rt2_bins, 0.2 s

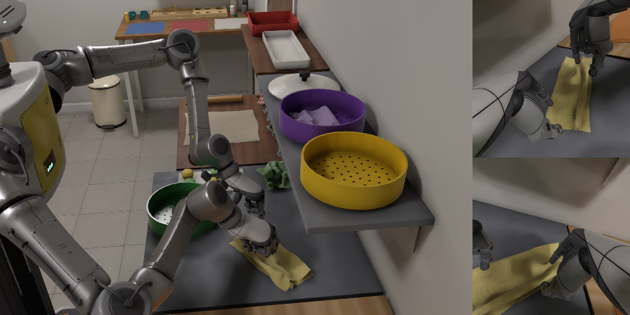R 643 -142 67, 9 23 -97, 94 -34 1, 24, tips 14 23 134, 16 79 135, 7 47 80, -11 43 71. L 623 -12 53, -7 -15 -99, -94 35 1, 25, tips 14 -22 134, 16 -79 136, 7 -47 80, -11 -43 71. Base. Camera 524 -1027 919, 6 84 -54, 100 -9 -3

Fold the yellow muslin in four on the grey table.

0 122 140 126 134 125 110 196 128 128 128 128 128 128 128 128 128 128 128 128 133 129 127 124 132 106 195 128 128 128 128 128 128 128 128 128 128 128 128 128 128 128
